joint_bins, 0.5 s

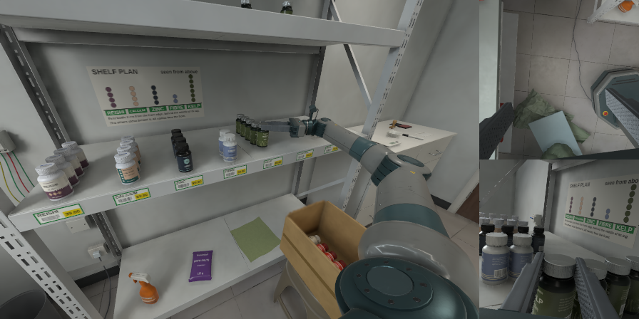R joints 59 82 -49 63 -10 66 -83, 638 -633 877, 71 70 1, 70 -71 -1, 42. L joints -19 146 19 48 138 -115 -11, 504 549 1105, 0 0 -100, 0 -100 0, 128. Torso joints 603. Base. Head -40 28. Camera 125 -61 1107, 68 -57 -47, -64 -77 0

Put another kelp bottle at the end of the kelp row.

127 126 129 125 128 129 125 63 128 128 128 128 128 128 128 255 128 128 128 128 128 128
